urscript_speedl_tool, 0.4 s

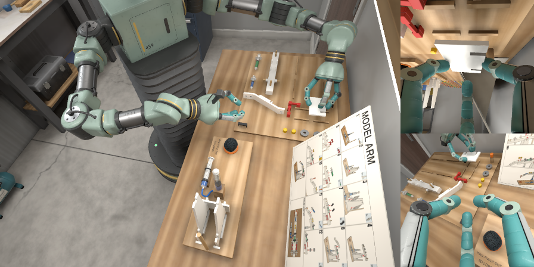R 41 599 514, 83 47 30, -11 67 -74, 24, tips 0 -20 146, 17 10 147, -17 10 147. L 347 699 590, -26 77 -59, 93 37 7, 45, tips 0 34 146, 28 -23 147, -19 -11 143. Base. Camera 799, -11 81 58, 99 13 0

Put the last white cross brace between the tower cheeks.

speedl(in_tool([-0.021, -0.064, 0.010, 0.13, -0.21, -0.16]), a=5) # right
rq_move(213) # right
set_thumb([0.000, 0.000, 0.000]) # right
set_index([0.000, 0.000, 0.000]) # right
set_middle([0.000, 0.000, 0.000]) # right
speedl(in_tool([0.010, -0.208, 0.002, 0.60, 0.10, 0.11]), a=5) # left
rq_move(201) # left
set_thumb([0.000, 0.000, 0.000]) # left
set_index([0.000, 0.000, 0.000]) # left
set_middle([0.000, 0.000, 0.000]) # left
set_base([0.000, 0.000, 0.000])
